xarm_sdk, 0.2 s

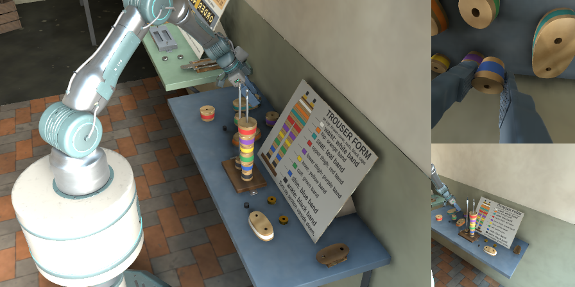R 702 237 81, 50 -21 -84, 39 92 0, 36. Base. Camera -8 -1138 1041, 29 74 -60, 92 -39 -4
arm.set_servo_cartesian([702.1, 236.6, 81.2, 179.9, 33.1, 157.2])
arm.set_gripper_position(341)
base.move(0.0, 0.0, 0.0)

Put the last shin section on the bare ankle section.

arm.set_servo_cartesian([683.4, 207.2, 127.8, 180.0, 33.1, 148.8])
arm.set_gripper_position(268)
